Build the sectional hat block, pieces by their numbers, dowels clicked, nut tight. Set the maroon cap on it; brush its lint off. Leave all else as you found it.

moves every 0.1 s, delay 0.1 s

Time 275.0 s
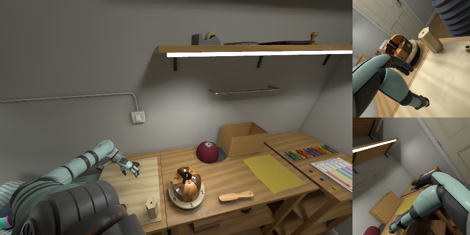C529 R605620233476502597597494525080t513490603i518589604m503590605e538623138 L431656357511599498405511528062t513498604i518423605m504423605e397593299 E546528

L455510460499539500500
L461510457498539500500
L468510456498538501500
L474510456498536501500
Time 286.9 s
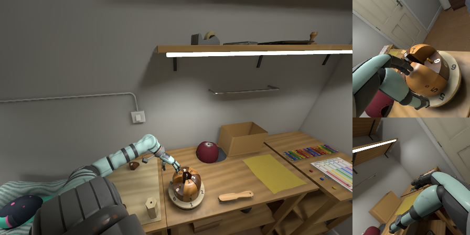C529 R605620233476502597597494525080t513490603i518589604m503590605e537622138 L490646359510599497404510525065t513500605i518422606m504422606e415604317 E546528

L460493520500469503500m500499499e475492475
L453503523500465504500
L451511524500463504500
L451517525500462503500
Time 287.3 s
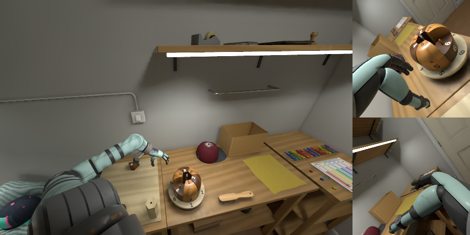C529 R605620233476502597597494525080t513490603i518589604m503590605e538623139 L473645369506600501403506478066t513500605i518422605m503421606e405600309 E546528

L452518526499463503500
L452518526499463504500e497507485
L452519526499463504500
L451519526498462503500
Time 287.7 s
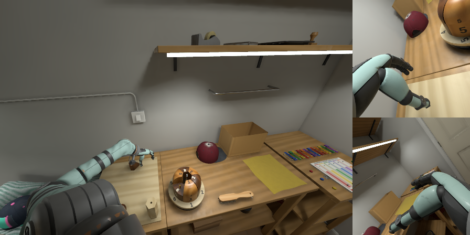C529 R605620233476502597597494525080t513490603i518589604m503590605e537623138 L451653380501600501430501429066t513500605i518421605m504421606e402601300 E546528

L451518526498462502500
L452518525498463502500
L456518524498466502500
L466518518498473502500
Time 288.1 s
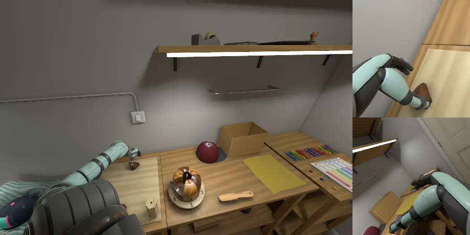C529 R605620233476502597597494525080t513490603i518589604m503590605e538623139 L429662391500600497479497402066t513500605i518421605m504421606e404605300 E546528

L479517512499482501500
L490510506500491501500
hold
hold
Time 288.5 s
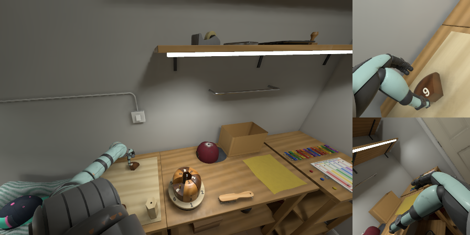C529 R605620233476502597597494525080t513490603i518589604m503590605e537623138 L420668396500600495501495400066t513500605i518421605m504421606e409608304 E546528

hold
hold
L502508500
L502517500
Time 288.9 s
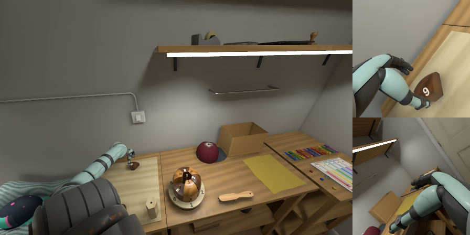C529 R605620233476502597597494524080t513490603i518589604m503590605e538623139 L420668396500600495501495400066t513500605i518421605m504421606e409608304 E546528

L502522500
L502524500
L501518500
L501511499
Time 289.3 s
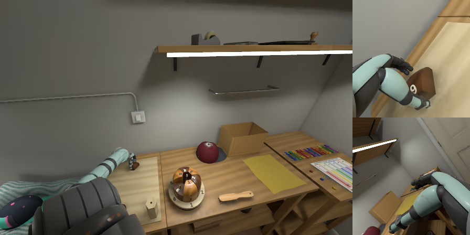C529 R605620233476502597597494524080t513490603i518589604m503590605e537623138 L421679396500600495501495400066t513500605i518421605m504421606e413612305 E546528

L501505499
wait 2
Lt500497500i500503500m500502500
Lt500495500i500505500m500504500
Li500505500m500504500
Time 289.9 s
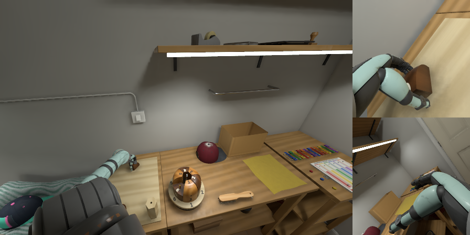C529 R605620233476502597597494524080t513490603i518589604m503590605e537623138 L421681396500600495501495400065t513500605i518422605m504421606e414613306 E546528

Lt500495500i500506500m500504500
Lt500495500i500506500m500505500
Lt500495500i500505500m500505500
Lt500496500i500505500m500505500
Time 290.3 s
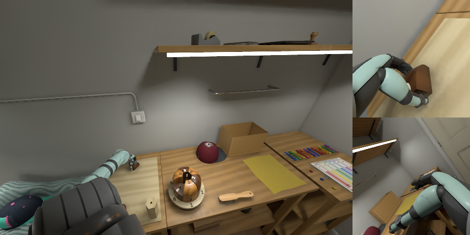C529 R605620233476502597597494524080t513490603i518589604m503590605e537623138 L421681396500600495501495400054t513494605i518429605m504426606e414613306 E546528

Lt500501500i499500500m500505499
Lt500499500i500501500m500501499
Lt500490500i500505500m500502499
Lt501481498i500511499m500504499
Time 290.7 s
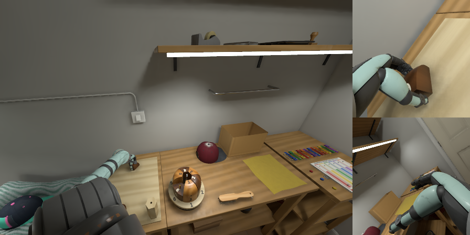C529 R605620233476502597597494524080t513490603i518589604m503590605e537623138 L421681396500600495501495400051t513494604i518430605m504430605e414613306 E546528

Lt501475496i500515498m500507499
Lt501477497
L500499500i499516498m500509499
hold
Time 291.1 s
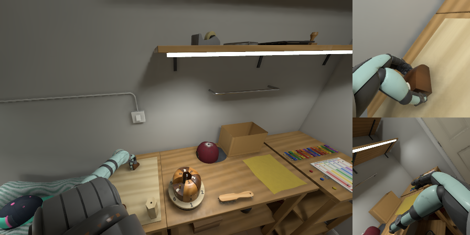C529 R605620233476502597597494524080t513490603i518589604m503590605e537623138 L421681396500600495501495400048t513491605i518431605m504430605e414613306 E546528

Lt501477496
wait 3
L503487498499504500500
L508475495499510500500e487492494
L516473490500521500500e484488492
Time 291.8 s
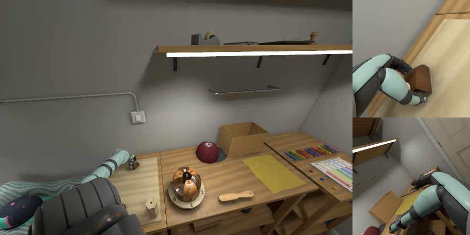C529 R605620233476502597597494524080t513490603i518589604m503590605e537623138 L421679396500600495499495400048t513491605i518431605m503431605e413612305 E546528

L523476485500531500500e483485494
L527478483500536499500e486485497
L528480482500538499500e490488500
L528480482500539499500e494490503
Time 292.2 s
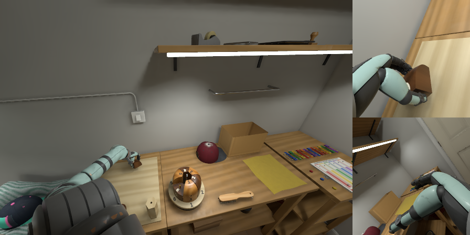C529 R605620233476502597597494524080t513490603i518589604m503590605e538623138 L430669390497600496458495409048t513491605i518431605m503431605e406606303 E546528

L529481482499539499500e498492506
L529481482499538500500
L528480483500538500500
L528480483500538499500
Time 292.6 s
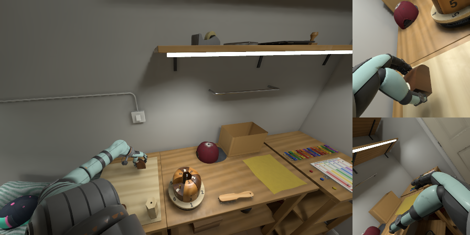C529 R605620233476502597597494524080t513490603i518589604m503590605e538623138 L442661382495600498415495448048t513491605i518431605m503431605e405603304 E546528

L529480482499539499500
L529480482499539499500
L528481482499538499500
L528481482499538500500
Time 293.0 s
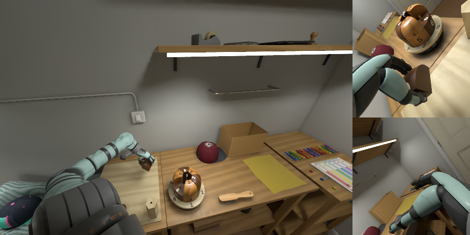C529 R605620233476502597597494524080t513490603i518589604m503590605e538623138 L454653374495600500400495504048t513491605i518431605m503431605e406599311 E546528

L529480482500538500500
L528480482500538499500
L528480482499538499500
L528481482499538500500
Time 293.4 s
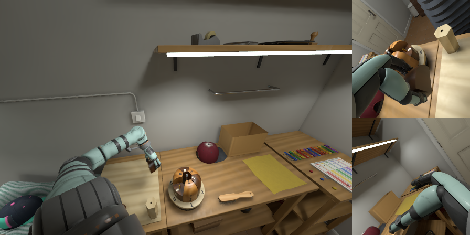C529 R605620233476502597597494524080t513490603i518589604m503590605e537623138 L466645366497600503419495558048t513491605i518431605m503430605e411594321 E546528

L528482482500538500500
L528486482500539500500e525496522
L528492482499539500500
L528496482499538499500
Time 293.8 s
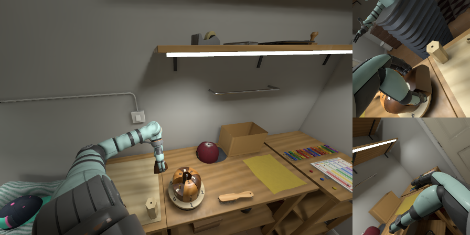C529 R605620233476502597597494524080t513490603i518589604m503590605e537623138 L478639358498600504465495594048t513491605i518431605m503430605e420590331 E546528

L527497482500537499500
L527497482500537499500e530492519
L528497482500537500500e532484521
L526498482500536500500e532482519
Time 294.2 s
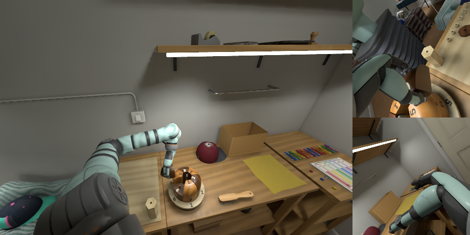C529 R605620233476502597597494524080t513490603i518589604m503590605e537623138 L490638350502600504523496597048t513491605i518431605m503430605e433588339 E546528

L524498483500534499500e532486515
L519498487500527499500e527489511
L513499491500519500500e519493507
L506498495500510500500
